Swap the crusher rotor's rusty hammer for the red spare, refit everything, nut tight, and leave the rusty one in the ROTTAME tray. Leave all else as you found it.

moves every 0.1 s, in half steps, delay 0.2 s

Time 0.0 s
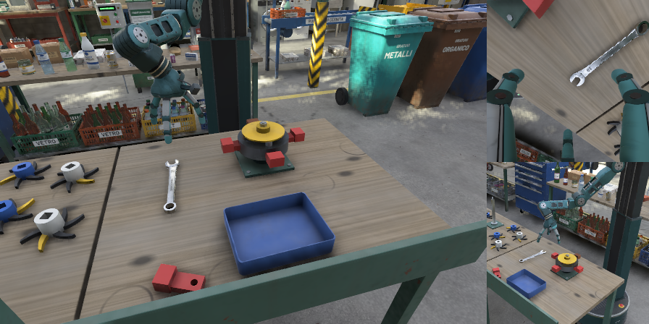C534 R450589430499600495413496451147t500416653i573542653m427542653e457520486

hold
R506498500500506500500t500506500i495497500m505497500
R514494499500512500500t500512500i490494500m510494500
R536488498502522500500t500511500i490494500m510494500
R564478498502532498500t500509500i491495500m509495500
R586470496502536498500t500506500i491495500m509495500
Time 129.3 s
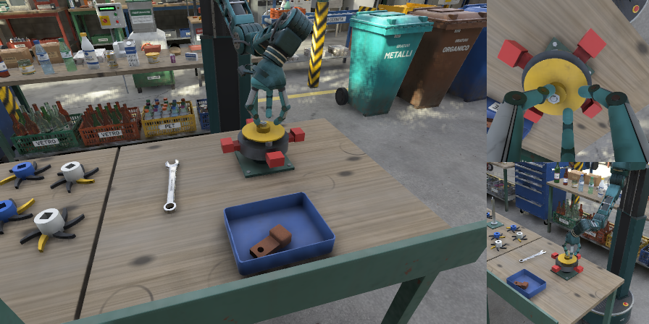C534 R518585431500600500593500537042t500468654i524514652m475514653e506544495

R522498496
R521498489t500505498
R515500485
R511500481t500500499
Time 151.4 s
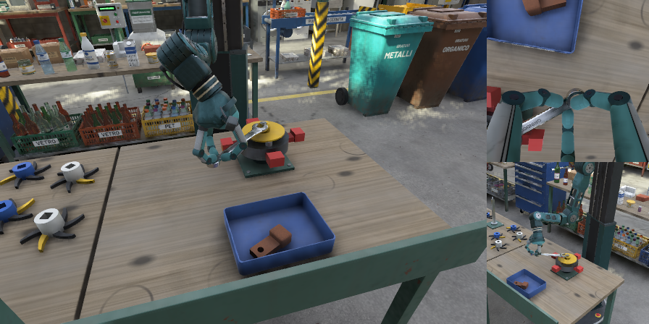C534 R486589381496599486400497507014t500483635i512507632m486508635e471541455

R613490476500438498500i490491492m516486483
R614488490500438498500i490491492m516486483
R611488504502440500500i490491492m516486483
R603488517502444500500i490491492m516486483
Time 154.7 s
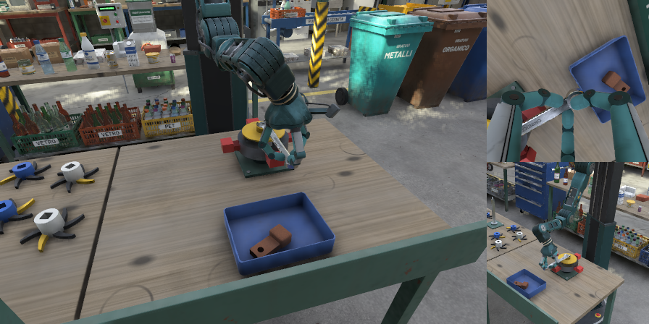C534 R524590380507599488426497433014t500483635i512507632m486508635e486532437

R436500498502538502500i491491492m515486483
R436500502502538500500i491491492m515486483
R436500508502538500500i491491492m515486483
R437500512502538500500i492491493m515486483
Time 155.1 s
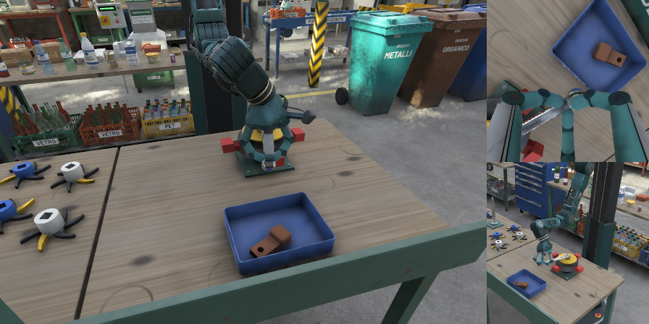C534 R512590379503599486411497455014t500483635i512507632m486508635e480536443

R437500516502538500500i492491493m515486483
R437498520502538502500i492491493m515486483
R438498524502538502500i492491493m515486483
R440500530502538500500i492491493m515486483
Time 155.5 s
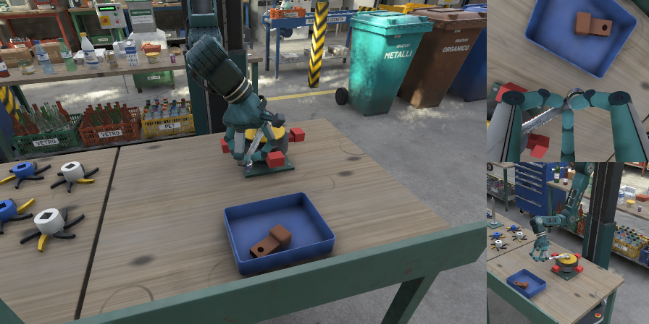C534 R500589381500599485402497480014t500483635i512507632m486508635e475539450

R440500534502538500500i492491493m515486483
R443500540502540500500i492491493m515486483
R445500544502540500500i492491493m515485483
R447502548502538500500i492491493m515485483
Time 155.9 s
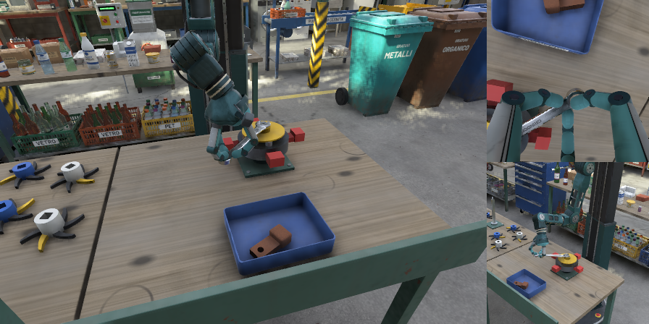C534 R489589386496599486400497506014t500483635i512507632m486508635e472542460

R449500552502538500500i492491493m515485483
R457500549504536500500i492491493m515485483
R467502542504528500500i492491492m515485483
R478500534502518500500i492491493m515485483
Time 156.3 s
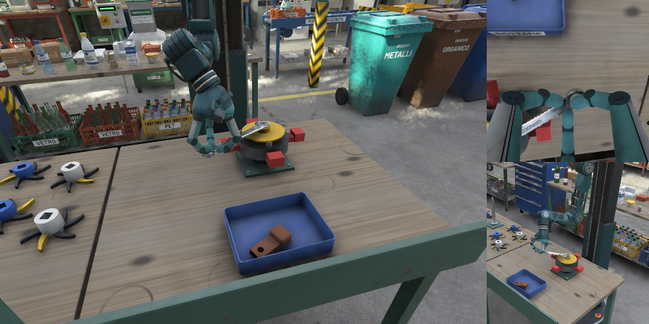C534 R480589394492599487405497532014t500483635i512507633m486508635e471544471

R486500523i492491493m515485483
Ri492491493m515485483
R493502515504504498500i492491492m515485483
Ri492491492m515485483
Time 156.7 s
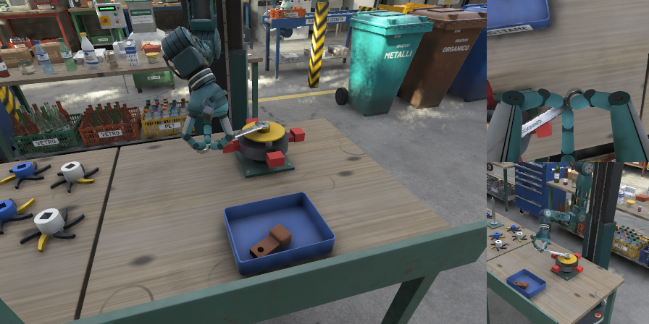C534 R477589397490599488409496541014t500483635i512507633m486508635e472544476

Ri492491492m515485483
R489500519502506500500i492491493m515485483
R484500527502510500500i492491493m515485483
R484500529502512498500i492491493m515485483
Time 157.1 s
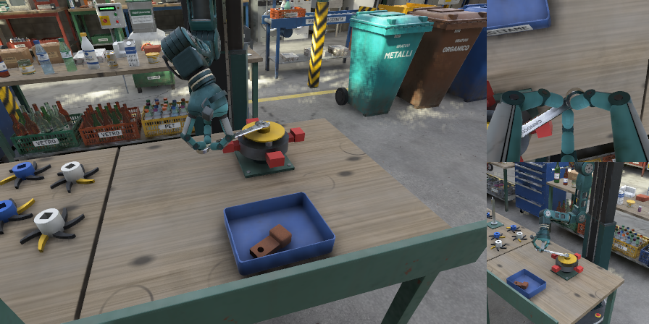C534 R477589397491599488409496541014t500483635i512507633m486508635e472544476

Rt500512490i487492488m518490484
hold
hold
R491502519504500498500
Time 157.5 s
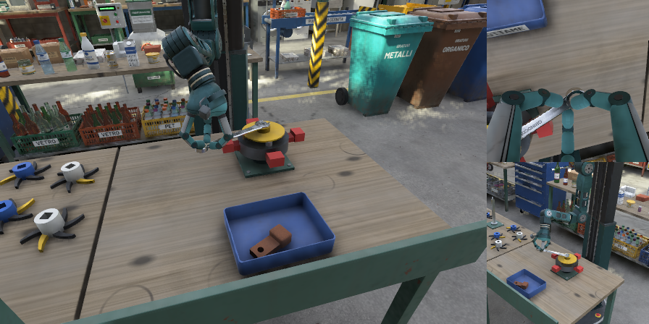C534 R476589398490599488411497545015t500483635i512507633m486508635e472544478

R495502512504496498500
R500502504504492498500
R506500498504488498500
R510500493502486500500
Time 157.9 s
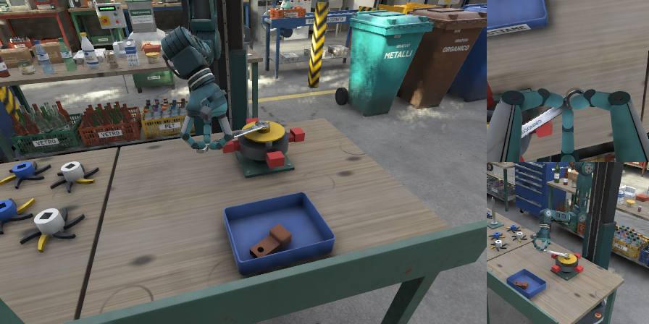C534 R476589397490599488409496542014t500483635i512507633m486508635e472544477

R509500491502488500500
R508500493
hold
hold
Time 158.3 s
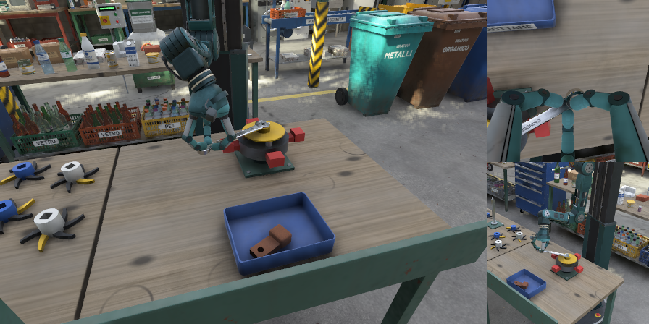C534 R478589396491599489406496535014t500483635i511506632m486508635e471544473

hold
R498498498
R495498492i488493490
R491498485
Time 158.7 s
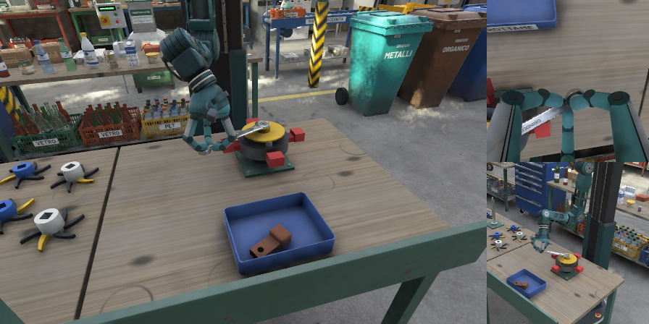C534 R478590396492599489406496534014t500483635i511506632m486508635e471544473

R487498481500500498500
R482490477
R480480475
R487464481
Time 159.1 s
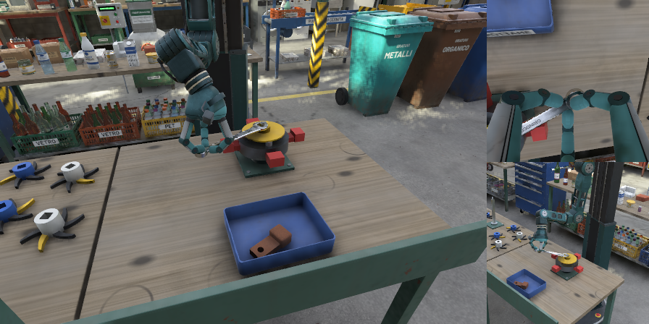C534 R476589392492599489406496534014t500483635i511506632m486508635e471543470

R491452489500498500500
R487460491500482500500
R479478489500464498500
R469508484502452498500
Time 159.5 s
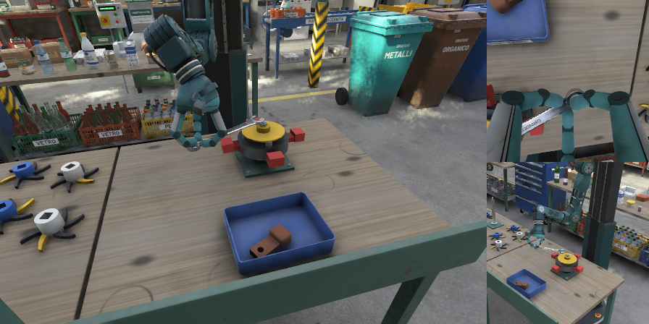C534 R473581388492599488405496532014t500483635i511506632m486508635e470543464

R460536479500448500500
R456554477500446500500
R456560479500446500500
R456564479500446500500
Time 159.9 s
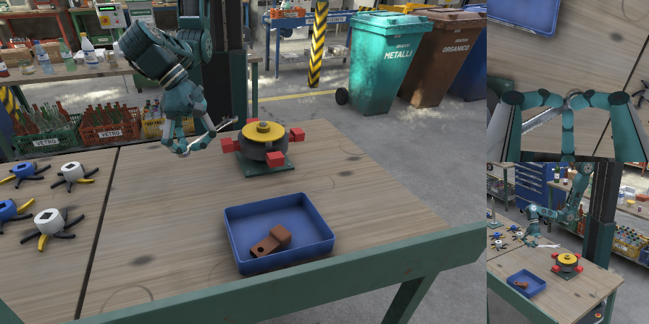C534 R466585385497599485400497497014t500483635i511506632m486508635e467541456

R456570479500446500500
R461572481500446500500
R467572484500448500500
R479566489500460500500
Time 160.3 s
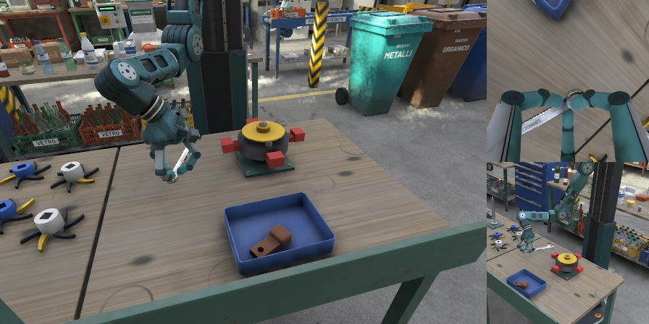C534 R456600380504599485410497457014t500483635i511506632m486508635e461537445

R492558497500476502500
R498548504496490500500
R500538506490498499500
R499524508488500499500
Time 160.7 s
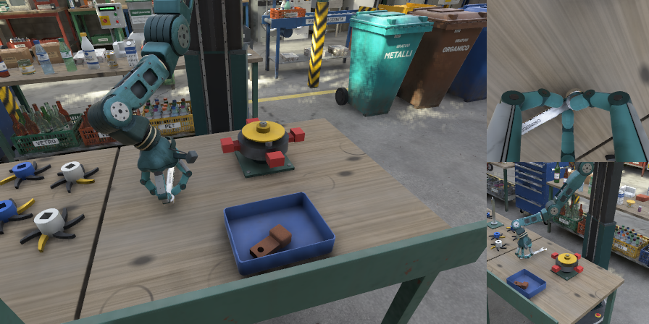C534 R453614378507599485423496436014t500483635i511506632m486508635e456529432

R498514506490500499500
R500506502492500499500
hold
hold
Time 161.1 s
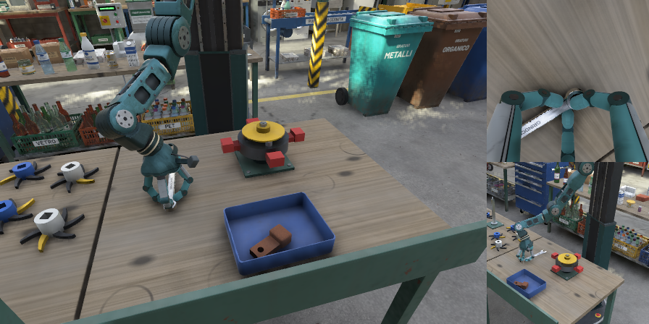C534 R452619379509597477424492436014t500483635i511507633m486508635e455530435

Rt500510493i490495491m515491487
Rt500504497i496498497m506496496
Rt500499500i501500500m500500501
Rm499500500
Rt500498500i502501500m499501500
Rt500498500i503502500m498501500
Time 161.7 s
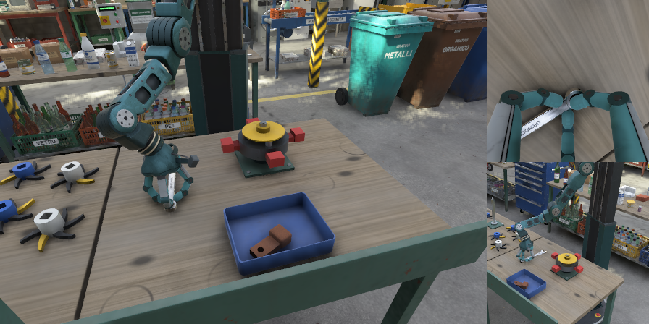C534 R452619379509597476424491436015t500482635i511507633m485509635e455531436

R500502500t500495500i506503501m495503500
Rt500494501i506504502m494503501
Rt500496501i506503502m496502501
Rt500499501i504502502m497502502
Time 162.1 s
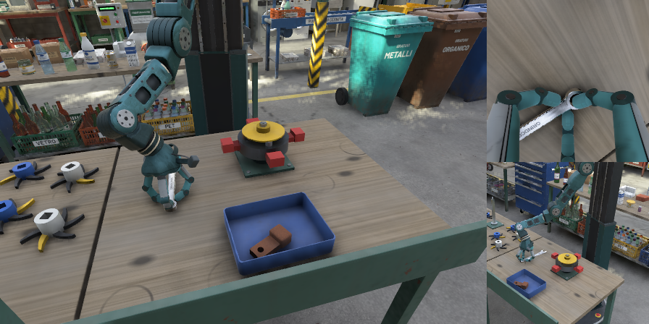C534 R453619379509597476424491436024t500478635i516509633m482510635e455531436

Ri504502503
Rm497502502
R500502500i503502502m497502502
hold
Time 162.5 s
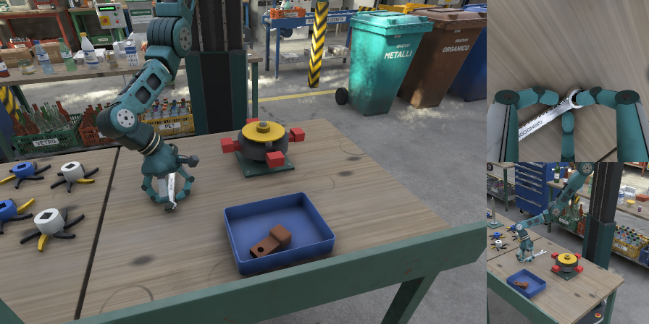C534 R453619379509597476424491436030t500476636i520512636m480512635e455531436

hold
Rm497502503
R500500500t500497501i504502501m494503503
R500492500t500492501i509505501m488507503
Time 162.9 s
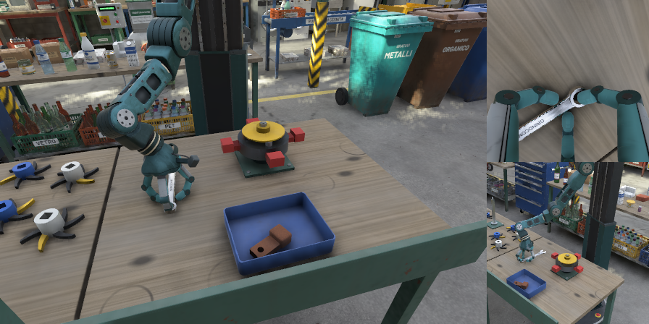C534 R453619379508597476424491436032t500476636i522513637m480512635e455531436

R500478500t500489506i516509508m481511510
R500454500496500502500t500490507i510506508m487508509
R500434502492500505500i503502505m497502505
R503430514484502507500t500498502m503498500
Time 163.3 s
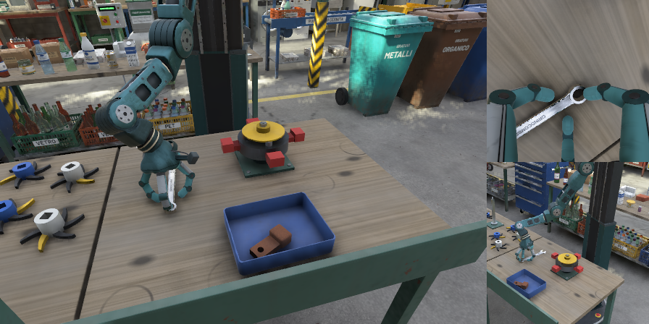C534 R452615379508597476424491436058t500466640i533519642m466520643e456532437

R504434526477504512500t500499501
R504434532473504514500
R509426541471504516500
R514416553471504516500
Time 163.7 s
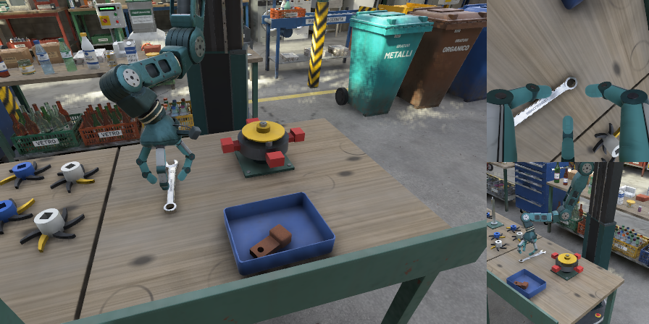C534 R453601382501593463424477440060t500463644i534520645m466520645e462539452

R516426551475504512500
R513446539483502509500
R506468524490502505500
hold
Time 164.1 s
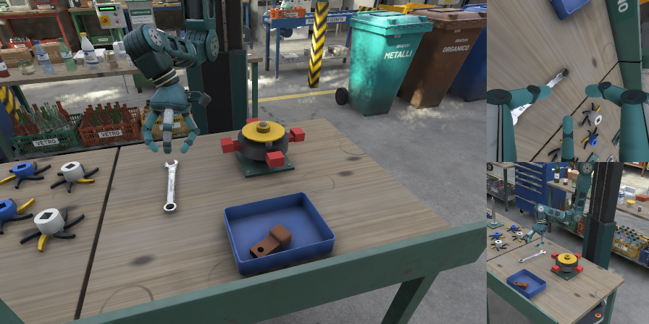C534 R455584392491584446425459448060t500462644i534519645m466520645e470544472

R500500498498500500500
R500502498
hold
hold
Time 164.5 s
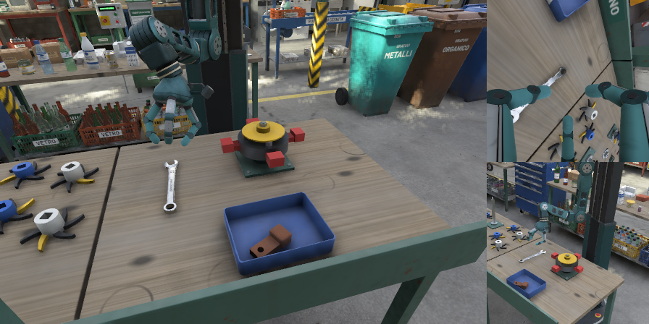C534 R455582393489582444426456450060t500462644i534519645m466520645e471544477

hold
hold
hold
hold
hold
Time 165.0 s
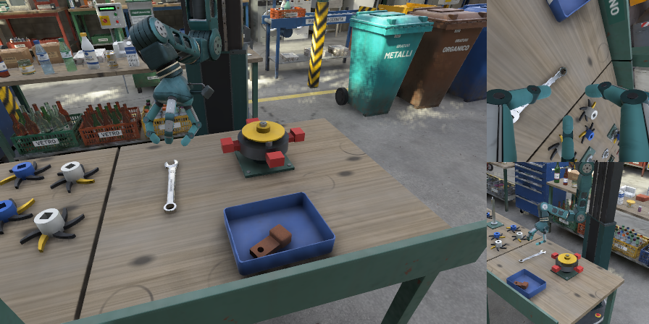C534 R455582394489582444426456450060t500462644i534519645m466520645e471544477

hold
hold
hold
hold
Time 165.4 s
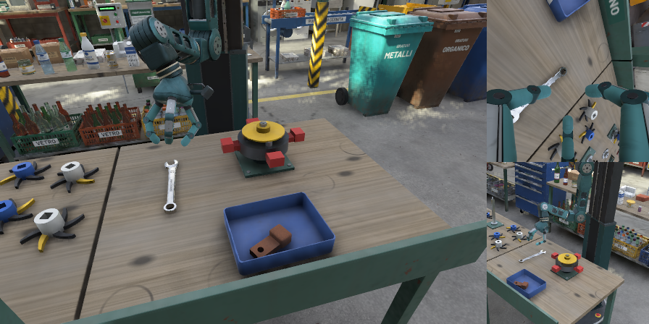C534 R455582394489582444426456450060t500462644i534519645m466520645e471544477

hold
hold
hold
hold
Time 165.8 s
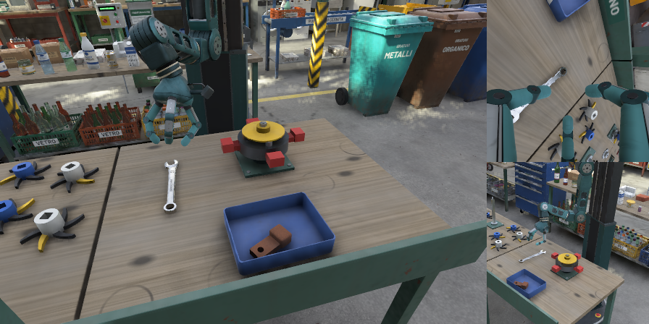C534 R455582394489582444426456450060t500462644i534519645m466520645e471544477

done
